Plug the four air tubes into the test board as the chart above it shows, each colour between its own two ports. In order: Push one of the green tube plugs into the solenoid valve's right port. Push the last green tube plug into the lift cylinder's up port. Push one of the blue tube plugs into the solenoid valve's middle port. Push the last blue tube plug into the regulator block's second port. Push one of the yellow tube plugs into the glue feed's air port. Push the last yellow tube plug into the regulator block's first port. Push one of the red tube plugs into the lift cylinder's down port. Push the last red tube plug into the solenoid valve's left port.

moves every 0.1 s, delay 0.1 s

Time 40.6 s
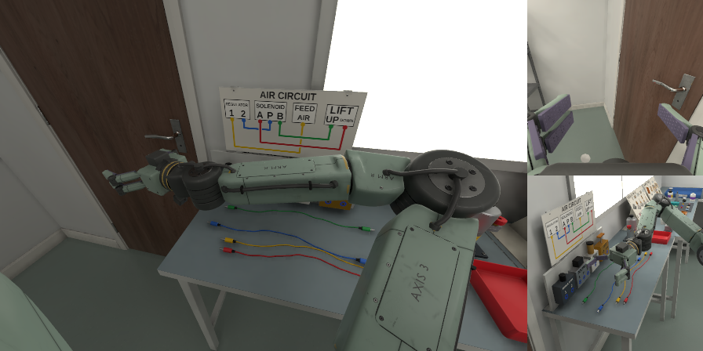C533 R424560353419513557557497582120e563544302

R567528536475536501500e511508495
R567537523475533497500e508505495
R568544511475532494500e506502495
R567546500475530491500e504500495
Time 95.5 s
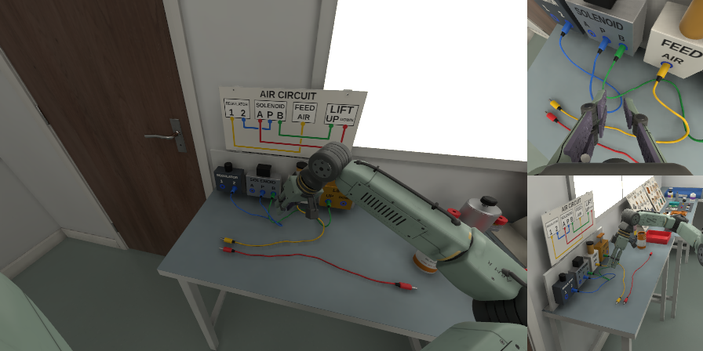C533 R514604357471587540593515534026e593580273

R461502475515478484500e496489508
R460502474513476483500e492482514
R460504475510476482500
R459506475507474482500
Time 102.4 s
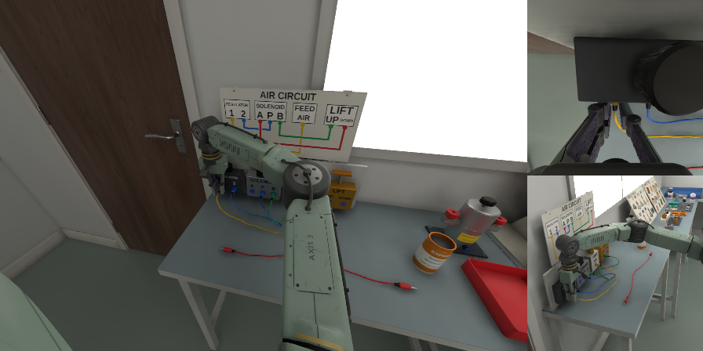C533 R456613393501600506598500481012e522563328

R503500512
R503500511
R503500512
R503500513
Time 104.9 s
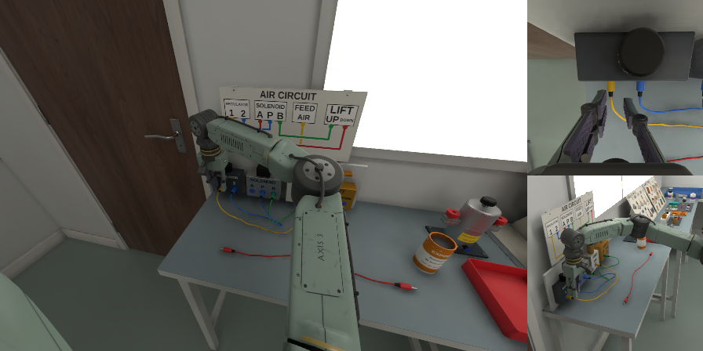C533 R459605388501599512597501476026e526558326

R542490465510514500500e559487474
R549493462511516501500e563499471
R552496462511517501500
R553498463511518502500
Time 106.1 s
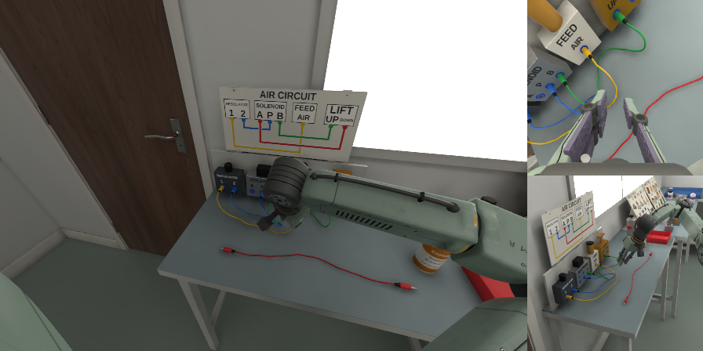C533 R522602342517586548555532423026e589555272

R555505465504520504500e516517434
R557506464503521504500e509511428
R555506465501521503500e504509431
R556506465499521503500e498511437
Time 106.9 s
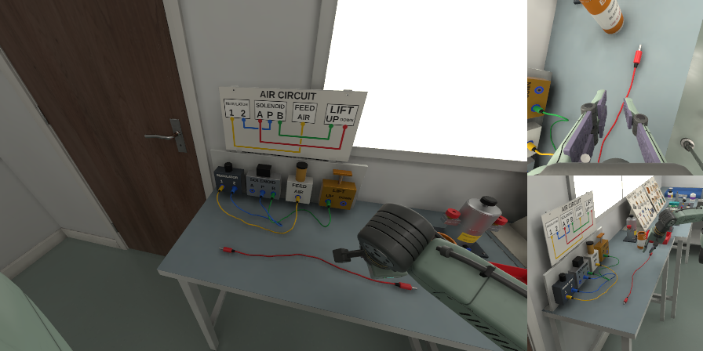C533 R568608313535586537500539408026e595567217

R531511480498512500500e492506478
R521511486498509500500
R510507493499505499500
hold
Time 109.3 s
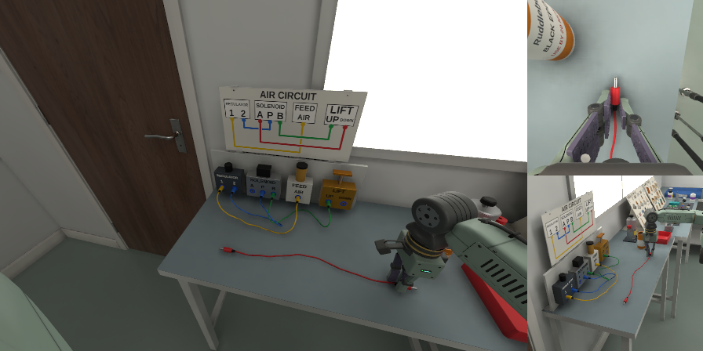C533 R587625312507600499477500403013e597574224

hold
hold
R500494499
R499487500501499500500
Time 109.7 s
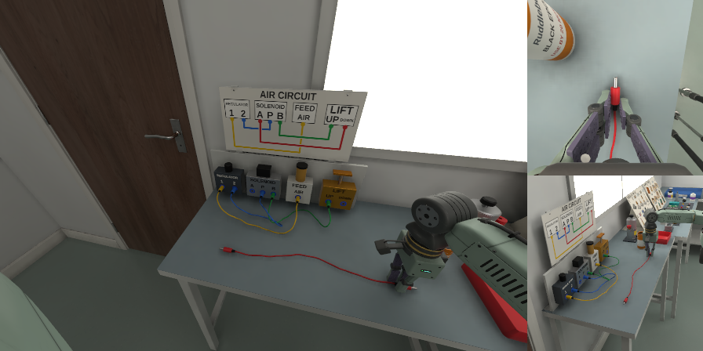C533 R587625312507600498477500403012e597574224

R498481503504495498500
R497478506508490495500
R493478513512483492500e497496491
R489478520515477490500
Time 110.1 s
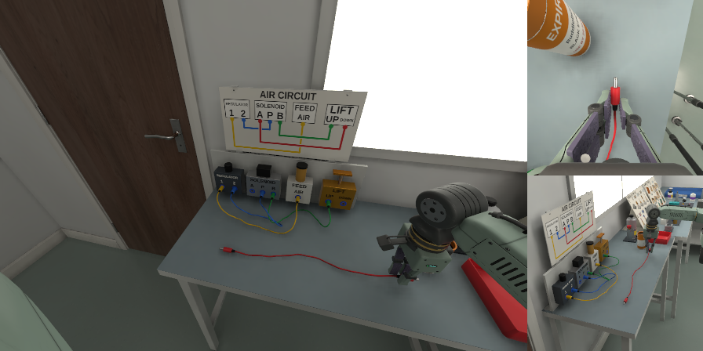C533 R586617313511599507488509401012e597572222

R487482526515474488500
R486487528513474488500
R485491530511472488500e502508506
R484493531508470488500e503506510
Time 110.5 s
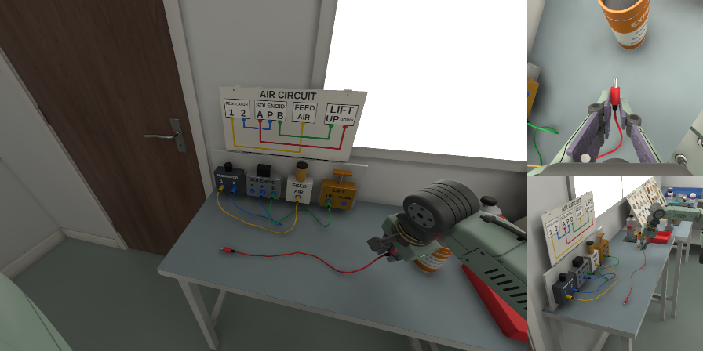C533 R580609324520592533528527408012e597574221

R485496530503470490500e504504517
R485499530499470493500e504501523
R486500531495469497500e504499531
R486502531491469500500
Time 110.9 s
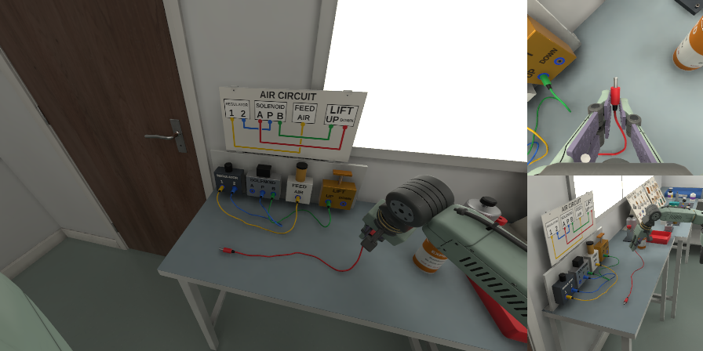C533 R574608337514589543567523430012e598575228

R487503531489470503500
R489505530488472506500
R492506527488475508500
R494507525489478509500
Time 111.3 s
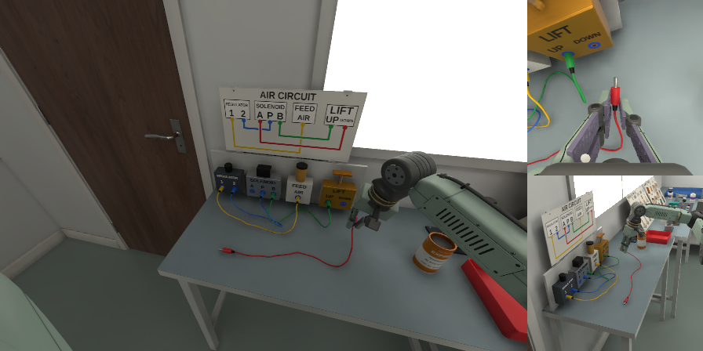C533 R569610351490596526591520464012e599576251

R497507521491482508500
R499507518493486507500e493501533
R501504515
R503501514
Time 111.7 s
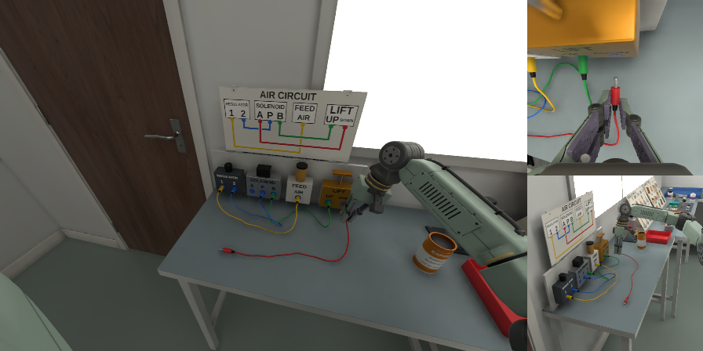C533 R568613359476596512595526481012e596578263

R503499510
R502500507500500500500
R501500504
hold
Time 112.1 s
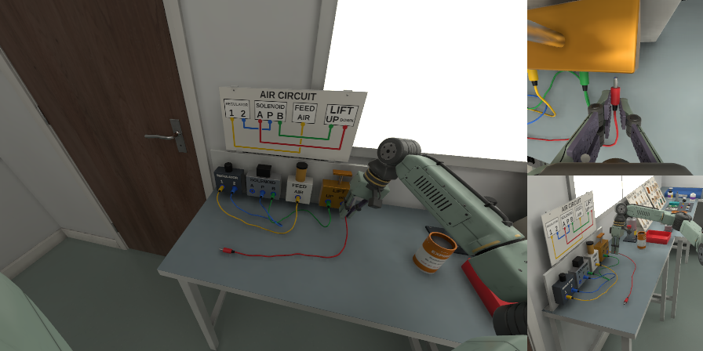C533 R569613363476596512595526481012e595577268

hold
hold
hold
R501500503500499500500
R502501506
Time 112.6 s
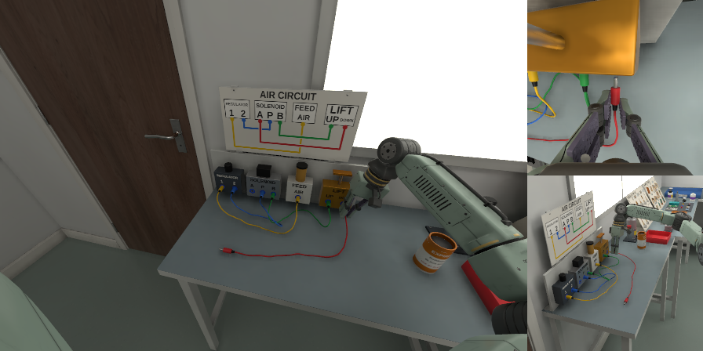C533 R569613363476596512595526481012e595577269

R502501508
R502501509
R502500509501500500500
R503500510
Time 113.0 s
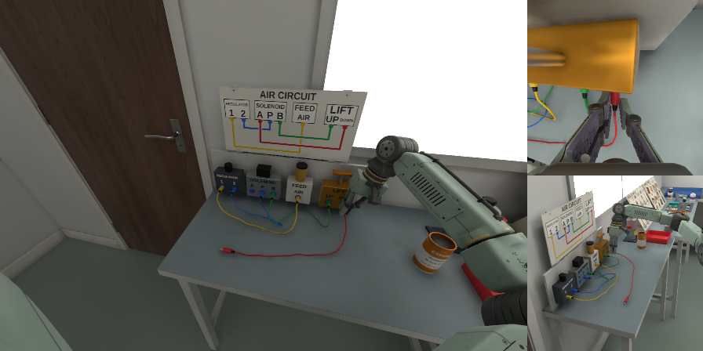C533 R570613366476596512595526482012e594577272

R502500510
R502500511502501499500
R502500511
R503500512
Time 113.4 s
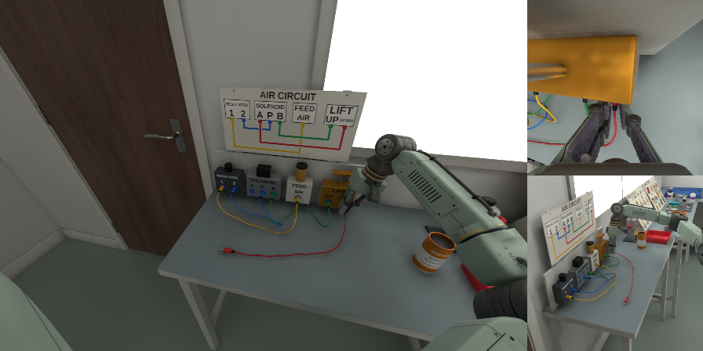C533 R570613368476596511595526482012e593577274

R503500513
R503501514
R503501515
R503501513
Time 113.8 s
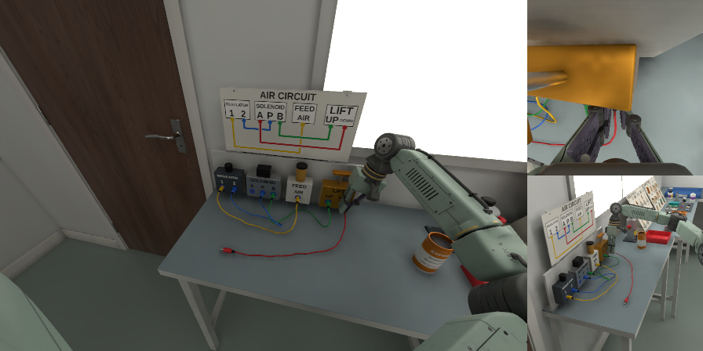C533 R570613369475596510595526482012e592577276

hold
hold
R502500507
R500500502503501499500e502498494
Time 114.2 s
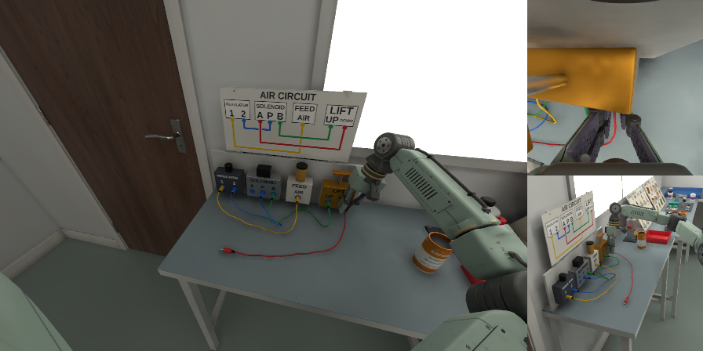C533 R570613369475596510595526482012e592577277

R500500500e503498492
R499500499e502500495
R499500499e502500495
hold
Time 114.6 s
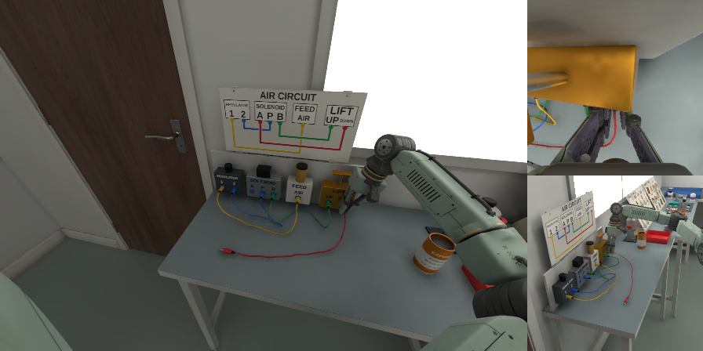C533 R570613369476596512595526482012e593577274

hold
hold
R500500499500500500514
hold
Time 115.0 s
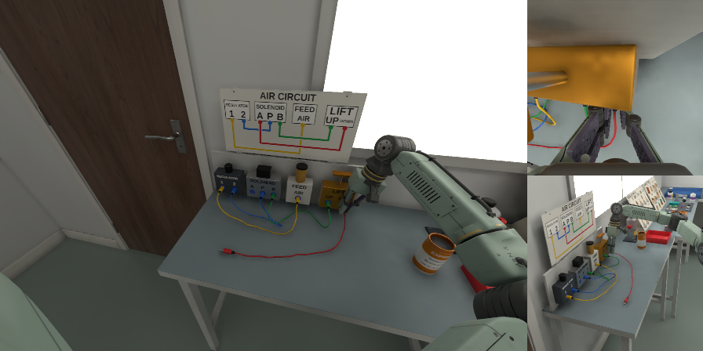C533 R570614369476596512595526482013e593577274

hold
hold
hold
hold
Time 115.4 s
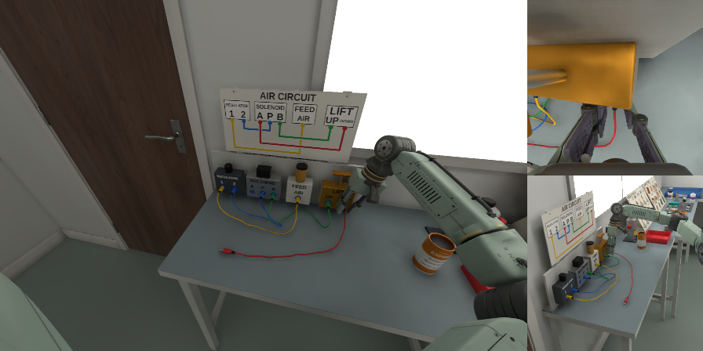C533 R570614368476596512595526482026e593577274

R500499499
R501495498
R501490495500499500500
R496487490502497499500
R488486485504493498500
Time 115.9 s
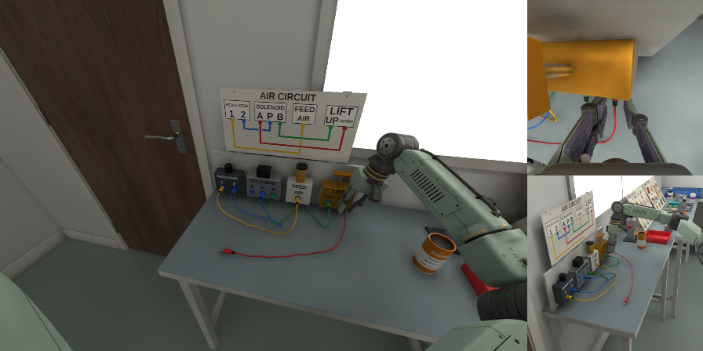C533 R570611367476596512595526483026e593577273

R476486481507488496500
R465488479509484495500e506499479
R456491477511480494500e505500481
R450493477511478492500e503499487
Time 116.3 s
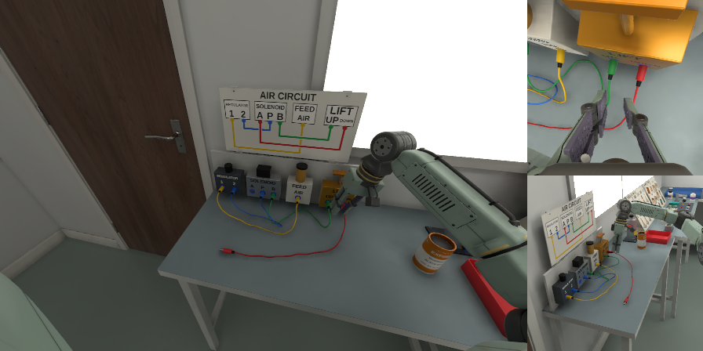C533 R559605359480596520598520504026e596575266

R446495478511477491500e502501493
R444497478511477491500e500499499
R444498479510476492500e499498504
R444499479509475491500e496495512
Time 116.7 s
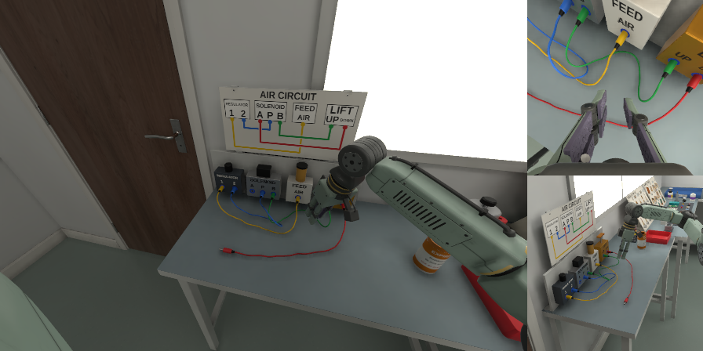C533 R533603348485594531591501542026e596574262

R444501480507475491500e494493519
R443502480506475491500e490489526
R444502481505475491500
R443504481504474491500
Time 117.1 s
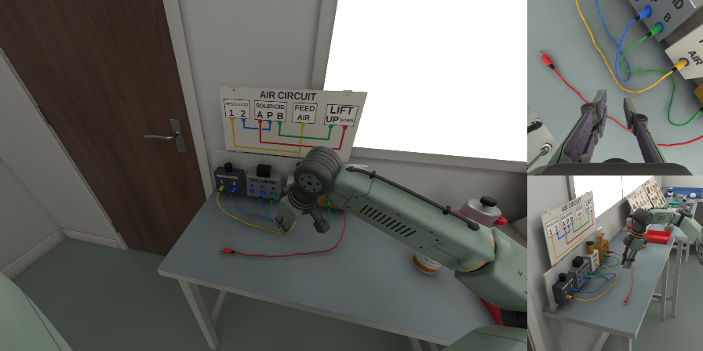C533 R513603340486593534572486567026e594571269

R444506481502474492500
R444509481501474492500
R450511483500477494500e473488540
R458512486499480495500
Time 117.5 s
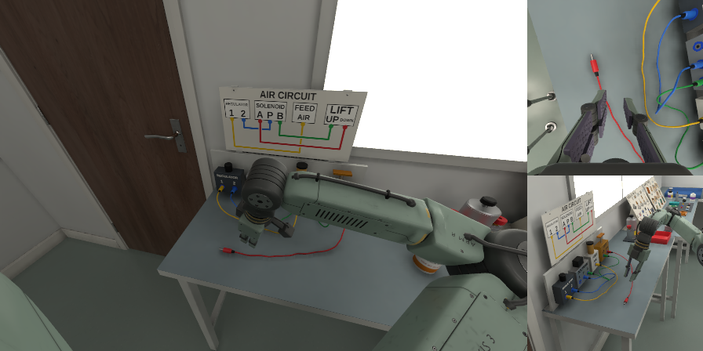C533 R489606332486593533540475588026e585566286

R471513490499484497500
R482513494500488498500
R492509498
R498503499500498500500
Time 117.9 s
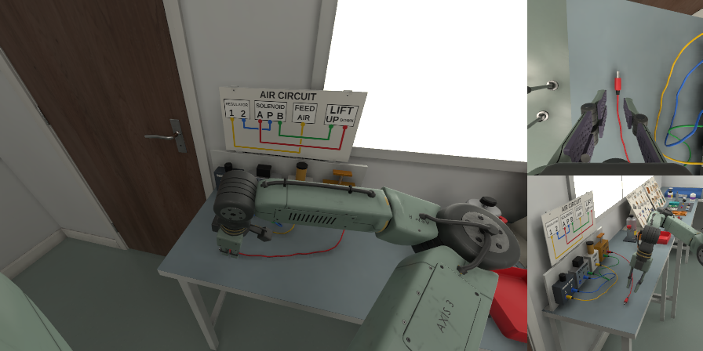C533 R478612328484594529520474595026e577564297

hold
hold
R500500501
hold
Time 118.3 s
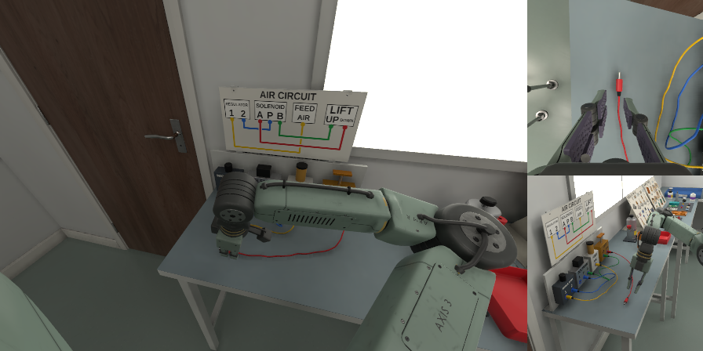C533 R478612328484594529519475595026e577565298

R499503504496501499500
R497508511488501497500
R495515516482502495500
R494523516481502494500
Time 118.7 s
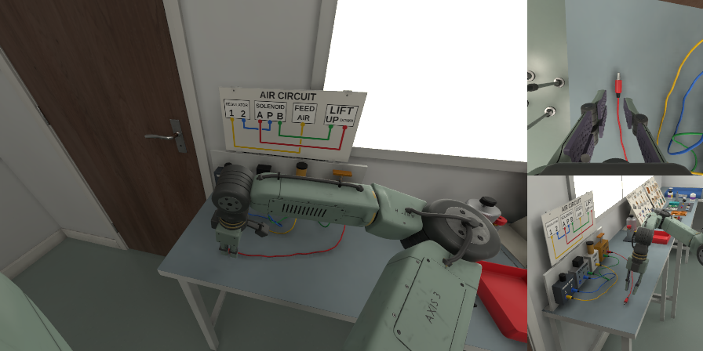C533 R477614331487597518520485597026e575565300

R496525511486501495500
R498520506493501497500e491506510
R500514502e499503502
R500508500
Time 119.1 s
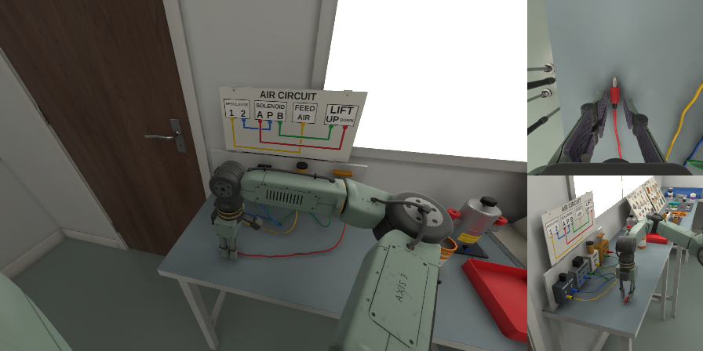C533 R476623335493600501521501598026e567568309

R500505499500500500474
hold
R500502500
hold
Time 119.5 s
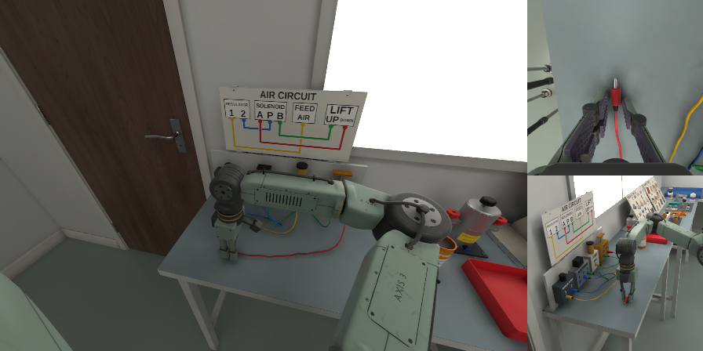C533 R476625335493600501521501598020e567569309

hold
hold
hold
hold
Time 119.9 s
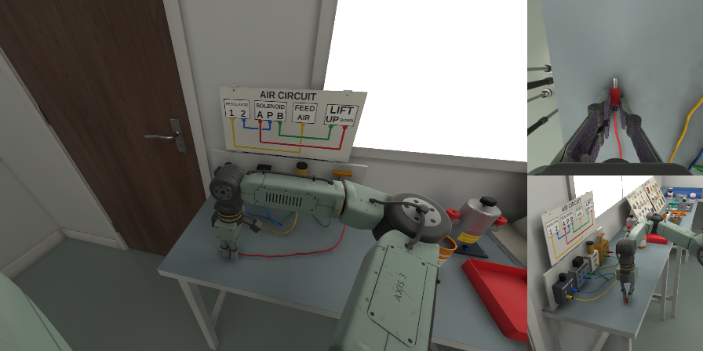C533 R476625335493600500521501598013e567569309

hold
hold
hold
hold
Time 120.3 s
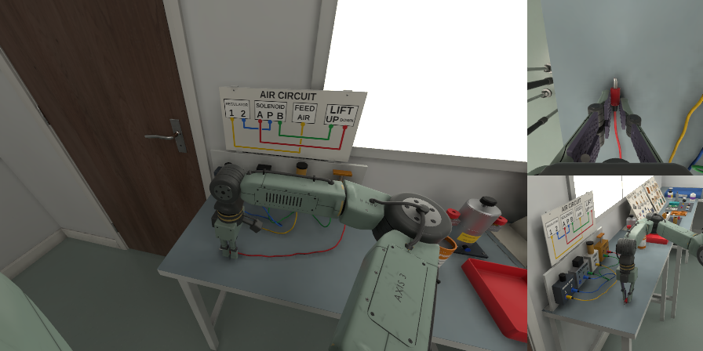C533 R476625335493600501521501598012e567569309

R501494501
R501487501502501501500
R501481503505505502500
R501479506509512503500
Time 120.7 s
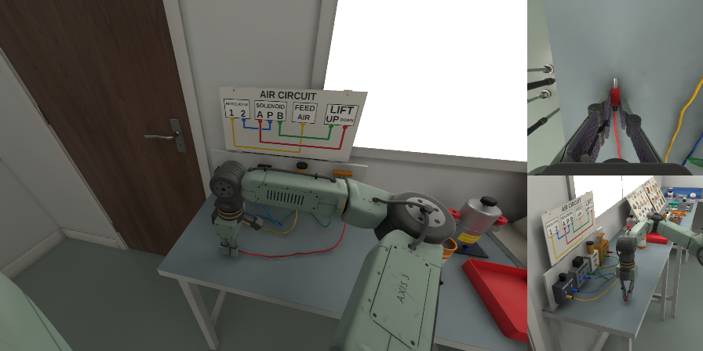C533 R476621335492600503523499597012e567568308

R502477514514520506500e511483485
R504477521518525509500e514484481
R505482527517528511500e514491483
R506487531515531513500e510498488
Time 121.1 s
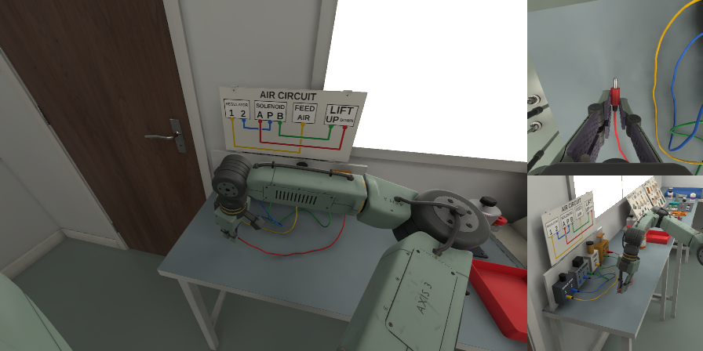C533 R477612342487595527552483584012e571562303

R506491532509531513500e506500494
R506494532504532514500
R507498532497533513500
R507501532491532510500
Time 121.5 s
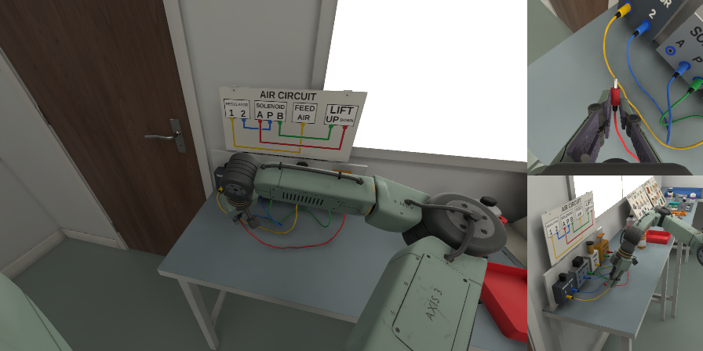C533 R480609356486589543586490550012e574562300

R507503532486532507500e480497519
R507504530482530504500e475495522
R507506527481528501500e472496523
R506507524482525499500
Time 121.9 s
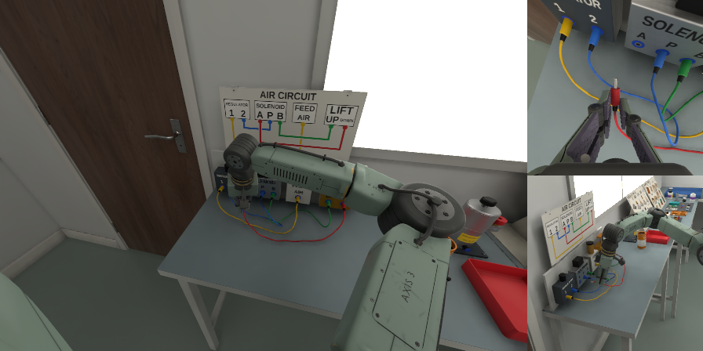C533 R483610369494596526600504507012e566562307

R504507520485519498500
R504506516489513498500
R504504514495507499500
R504501513499503499500
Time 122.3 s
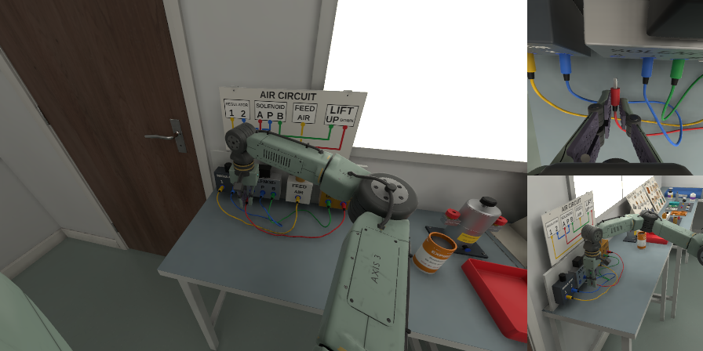C533 R485613378501600506598501480012e554563316

R503500511
R501500507
R500500504
hold
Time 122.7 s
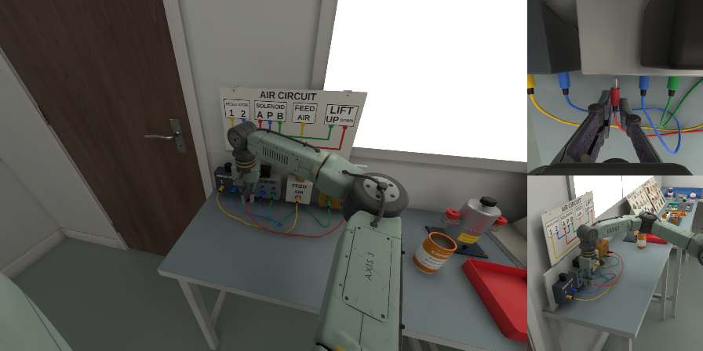C533 R486613381501600507598500480012e552563317

hold
hold
R501500503500499500500
R502500507
R502500508500499500500
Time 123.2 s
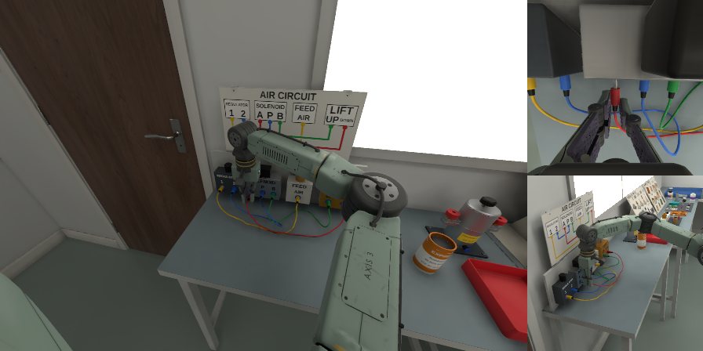C533 R486613382501600507598500481012e552563318

R502500508
R502500509e496497501
R502500509501500500500
R502500510
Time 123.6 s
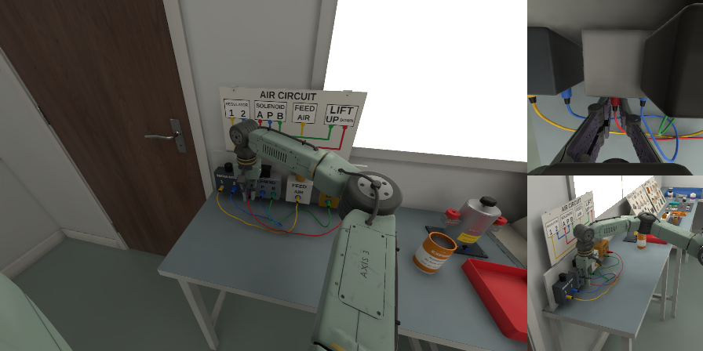C533 R486613385501600506598500481012e550563319

R502500510502500500500
R502500510
R503500511
R502500511
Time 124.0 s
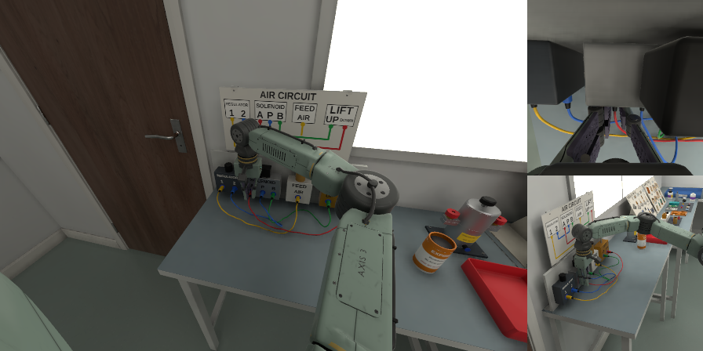C533 R487613387501600506598500481012e549563319

R502500510
R503500512
R503500513
hold
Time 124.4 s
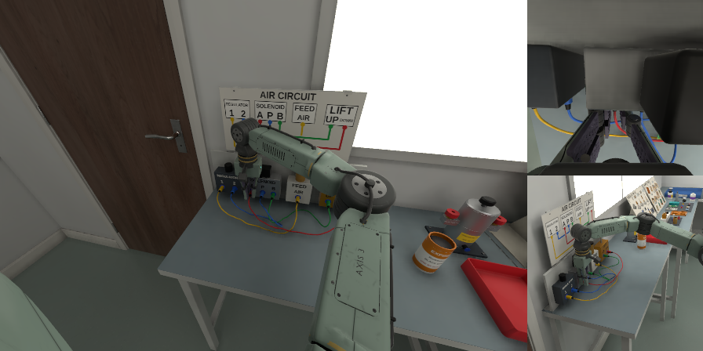C533 R487613388501600505598500482012e548563320

R503500512
R502500507
R501500502503501500500
R500500500
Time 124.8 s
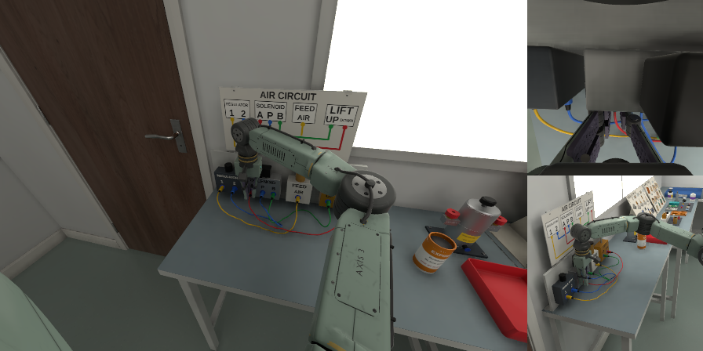C533 R487613388501600505598500482012e548563320

R500500499
R500500499
hold
hold
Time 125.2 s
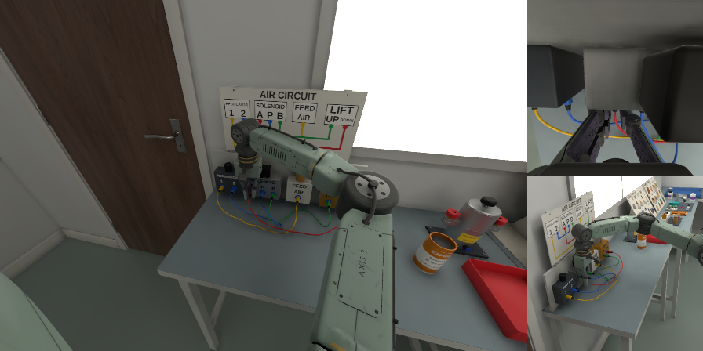C533 R487613387501600507598500481012e549563319

R500500499500500500514
hold
hold
hold
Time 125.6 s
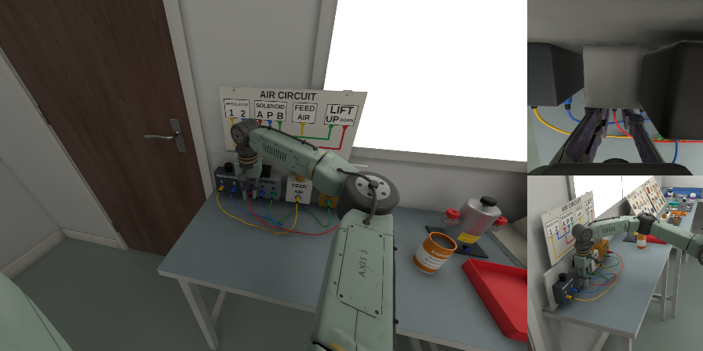C533 R487613387501600507598500481022e550563319

hold
hold
R499497499
R499492497
R499487493501500501500
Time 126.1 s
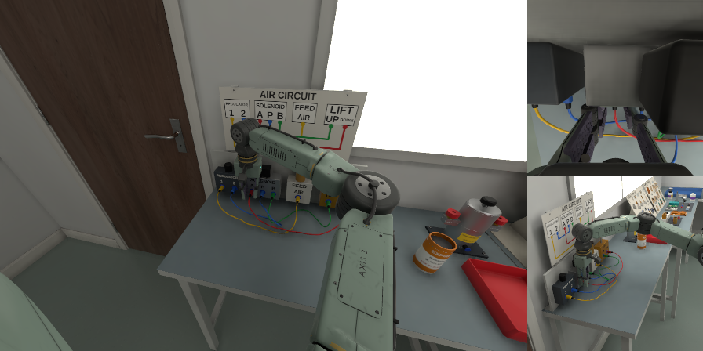C533 R487612387501600507598500481026e550563319

R498484489504500501500
R496481483509500503500e519487485
R494477475513501504500e527484478
R493475467515501505534e531486474
